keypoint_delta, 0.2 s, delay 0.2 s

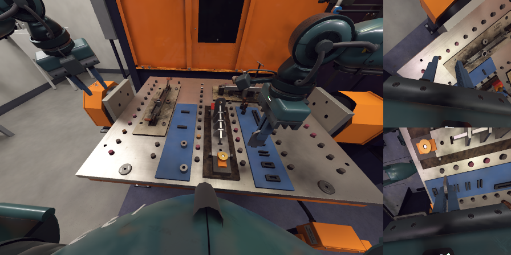R 185 252 227, -1 100 0, 9 0 100, 6. L -303 196 375, 3 96 27, 81 -18 56, 38. Base. Head 5 45. Camera 383, 0 71 71, 100 0 0

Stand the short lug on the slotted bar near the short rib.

R423487530501501509500501497 L500500500500500500500500500 B500500500 E499500
